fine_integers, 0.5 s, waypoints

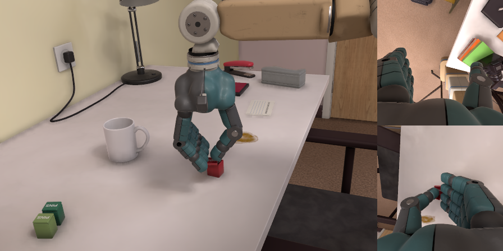R 411 -533 84, -1 -1 -100, 100 4 -1, 3, tips 0 -16 180, 43 12 183, 14 12 183, -14 12 183, -43 12 183. L 653 242 284, 0 0 -100, 0 -100 0, 156, tips 0 97 180, 43 -93 183, 14 -93 183, -14 -93 183, -43 -93 183. Camera 331 177 461, 15 -90 -41, -99 -13 -7
41062,-53343,8391,21732,22631,-187,280,0,-1640,18025,4273,1219,18341,1425,1223,18342,-1424,1223,18342,-4273,1215,18339,65258,24165,28400,-31395,-3,43,15640,0,9662,18023,4273,-9339,18343,1424,-9339,18343,-1425,-9339,18343,-4273,-9339,18343

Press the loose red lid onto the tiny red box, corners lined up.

40491,-57363,8196,25284,18629,-112,13,0,-284,17403,4273,657,18101,1424,658,18101,-1424,658,18101,-4273,656,18100,65253,24138,28410,-31395,-9,39,15640,0,9662,18023,4273,-9339,18342,1424,-9339,18342,-1424,-9339,18343,-4273,-9339,18343
